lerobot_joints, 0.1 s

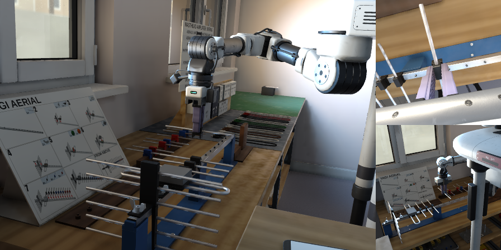R joints 54 100 -87 130 -80 86 75, 598 72 181, 0 0 -100, 1 -100 0, 13. Torso joints 600. Base. Camera 282 1065 410, 32 -92 -21, -94 -34 6
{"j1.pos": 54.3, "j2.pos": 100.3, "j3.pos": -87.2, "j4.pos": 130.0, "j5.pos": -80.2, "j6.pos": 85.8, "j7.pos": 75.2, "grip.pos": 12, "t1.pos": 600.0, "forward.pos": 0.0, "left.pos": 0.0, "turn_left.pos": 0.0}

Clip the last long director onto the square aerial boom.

{"j1.pos": 46.4, "j2.pos": 100.1, "j3.pos": -88.3, "j4.pos": 132.1, "j5.pos": -81.0, "j6.pos": 84.5, "j7.pos": 85.0, "grip.pos": 0, "t1.pos": 600.8, "forward.pos": 0.0, "left.pos": 0.0, "turn_left.pos": 0.0}
